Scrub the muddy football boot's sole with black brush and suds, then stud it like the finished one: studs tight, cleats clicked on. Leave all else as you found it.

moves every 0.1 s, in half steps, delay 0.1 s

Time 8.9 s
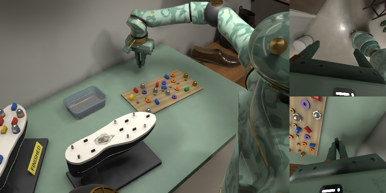C541 R492679508506598520405500531011e555607485 L506622218501600500523500597110e482576286

R427488423516480496500
R429488424517478496500e429484465
R427488423517478498500e426482458
R427486425517478498500
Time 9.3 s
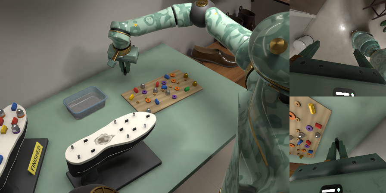C541 R476676493506594533401500516011e540604477 L506622218501600500523500597110e482576286

R427486425519478499500
R427488423518480501500
R427488423518480501500
R427488425518478501500
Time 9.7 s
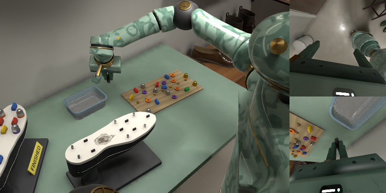C541 R460673477500589546400500501011e525602465 L506622217501600500523500597110e482576286

R428492426516478502500
R438512436514482502500
R454536453512488503500
R474554473506492502500
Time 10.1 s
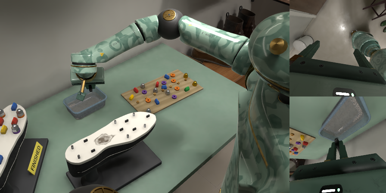C541 R446674462493583555401500488011e514605451 L506622217501600500523500597110e482576286

R490560491
R500554500
R502540501
R499520498
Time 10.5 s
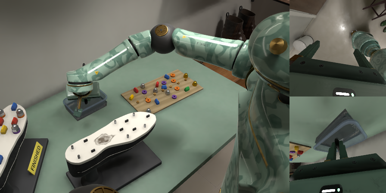C541 R443686460492582556401500485011e512613447 L506622218501600500523500597110e482576286

R497506495
R495498495
R495498495
R495500495502500501500
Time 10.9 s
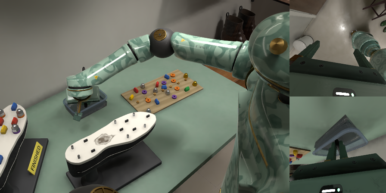C541 R442688460492582556401500485011e511614446 L506622217501600500523500597110e482576286

R495496495
R497484497
R500468500
R502452501
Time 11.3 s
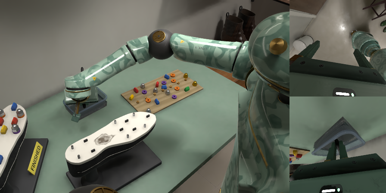C541 R441686459491582557401500485011e510612445 L506622217501600500523500597110e482576286

R503442497498500499500
R509436480496496499500
R517434459492492498500
R528436433486488496500
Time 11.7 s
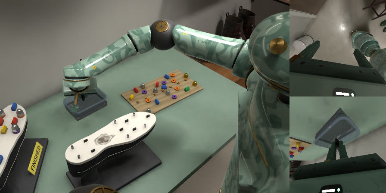C541 R442674456490583555401500483011e513602448 L506622218501600500523500597110e482576286

R533440413481484495500
R537442406481482495500
R539442405479482493500e514468510
R539442405479482493500e508472502
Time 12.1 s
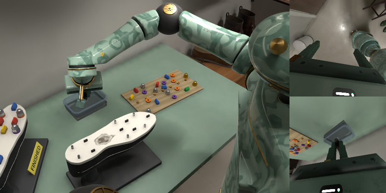C541 R449661438487589543404499472011e516593451 L506622217501600500523500597110e482576286

R537444406481482493500
R537444404482482491500
R540442403480482491500
R540444401480482491500
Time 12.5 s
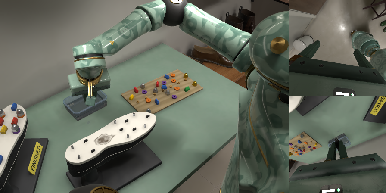C541 R456649418487595529409500459011e517586449 L506622217501600500523500597110e482576286

R542450401482480489500
R541462397482480489500
R543478398482482489500
R537508413484486490500
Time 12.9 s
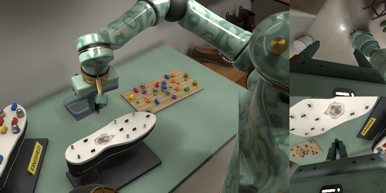C541 R465640397491599514415500447011e515583444 L506622217501600500523500597110e482576286

R527536435488490491500
R516546463493494496500
R506540485
R502522499
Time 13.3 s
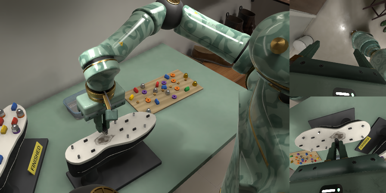C541 R469647386495600507419500442011e512589442 L506622217501600500523500597110e482576286

R502508501
hold
hold
R496504499
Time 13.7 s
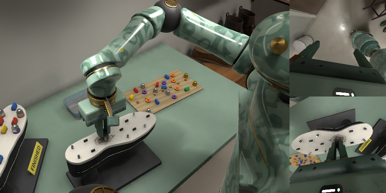C541 R470649386494600507419499442011e512589442 L506622217501600500523500597110e482576286

R486512498
R479516494
R478512488
R482506483
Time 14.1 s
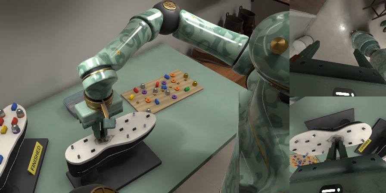C541 R466651385495600507419500442011e511591439 L506622217501600500523500597110e482576286

R488506484500500500500
R497506489
R505504497
R515504504
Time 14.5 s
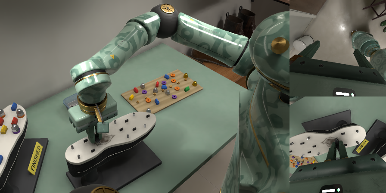C541 R464651382494600507419500442011e510591436 L506622217501600500523500597110e482576286

R524504510
R530504518
R533504523
R533504525
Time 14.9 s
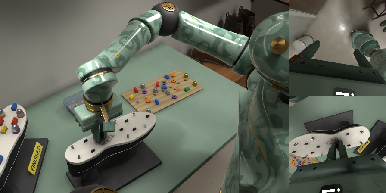C541 R469651384494600507419499442011e512590442 L506622217501600500523500597110e482576286

R529504524
R522504520
R514504516
R507504512
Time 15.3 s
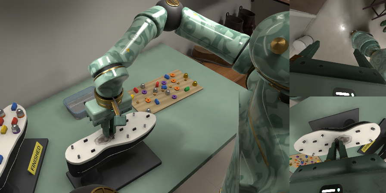C541 R474651389494600507419499442011e514590447 L506622217501600500523500597110e482576286

R497504505
R488504497
R480504491
R473504485
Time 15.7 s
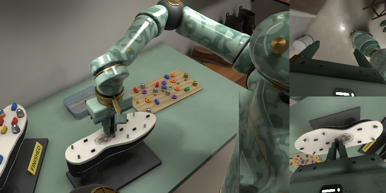C541 R473651389495600507419500442011e514590445 L506622218501600500523500597110e482576286

R468504479
R471504478
R473504476
R478504480
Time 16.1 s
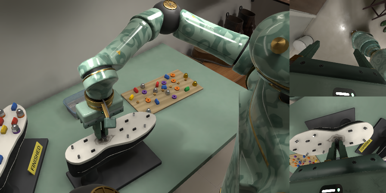C541 R467651385495600507419500442011e511590439 L506622217501600500523500597110e482576286

R488504484
R497504489
R505504495
R515504504
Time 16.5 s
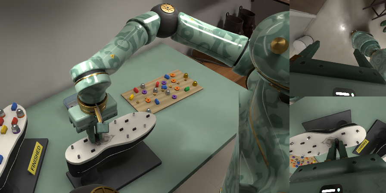C541 R464651382495600507419500442011e510591436 L506622217501600500523500597110e482576286

R524504512
R528504518
R532504521
R531504525
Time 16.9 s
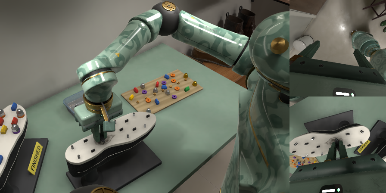C541 R469651384494600507419499442011e512590441 L506622217501600500523500597110e482576286

R529504524
R524504521
R516504517
R507504512
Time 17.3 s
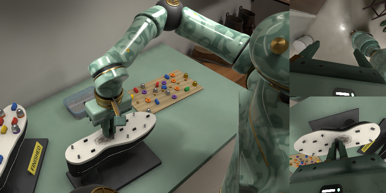C541 R474651389494600507419499442011e514590446 L506622217501600500523500597110e482576286

R497504505
R486504498
R478504490
R473504483
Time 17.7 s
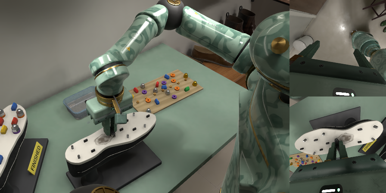C541 R473651389495600507419500442011e514590445 L506622218501600500523500597110e482576286

R471502478
R471502478
R473502478
R478504480
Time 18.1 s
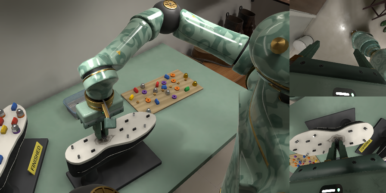C541 R467651385495600507419500442011e511590439 L506622217501600500523500597110e482576286

R488504484
R497504489
R505504497
R514504504
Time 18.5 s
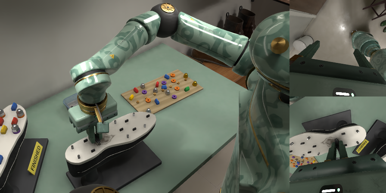C541 R464651382495600507419500442011e510590436 L506622217501600500523500597110e482576286

R524504510
R530504518
R533502523
R531502525
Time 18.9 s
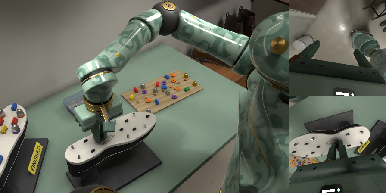C541 R469651384494600507419499442011e512590441 L506622217501600500523500597110e482576286

R529504524
R524504521
R516504517
R509504513
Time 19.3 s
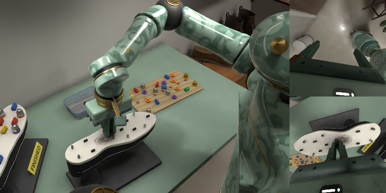C541 R474651389494600507419499442011e514589447 L506622217501600500523500597110e482576286

hold
hold
hold
R498502501
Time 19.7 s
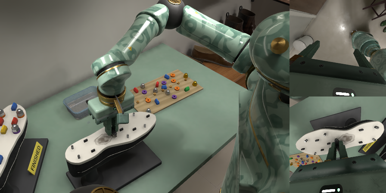C541 R475651390494600507419499442011e515589447 L506622217501600500523500597110e482576286

R494502500
R487504495
R478502488
R473502483
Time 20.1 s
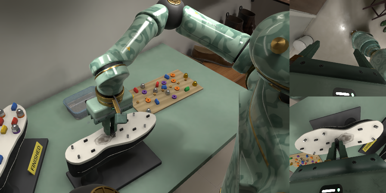C541 R473651389495600507419500442011e514589445 L506622218501600500523500597110e482576286

R470502480
R471502478
R473502478
R478504480
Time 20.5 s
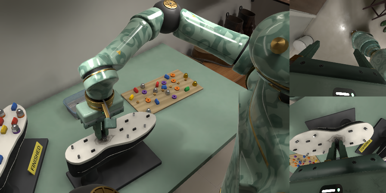C541 R467651385495600507419500442011e511590439 L506622217501600500523500597110e482576286

R488504484
R497504489
R505504497
R515504504
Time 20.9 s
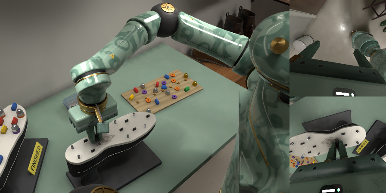C541 R464651382495600507419500442011e510590436 L506622217501600500523500597110e482576286

R524504510
R530504518
R533504523
R533504525
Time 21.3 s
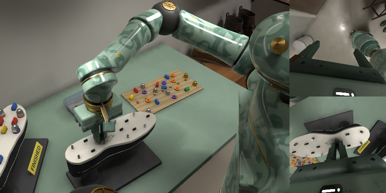C541 R469651384494600507419499442011e512589441 L506622217501600500523500597110e482576286

R529502524
R523504523
R516502519
R507502512
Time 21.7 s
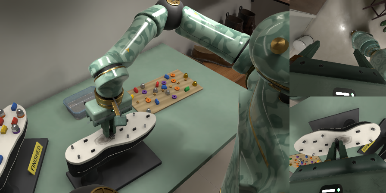C541 R474651389494600507419499442011e515589446 L506622217501600500523500597110e482576286

R497502505
R486502496
R478502488
R473502483
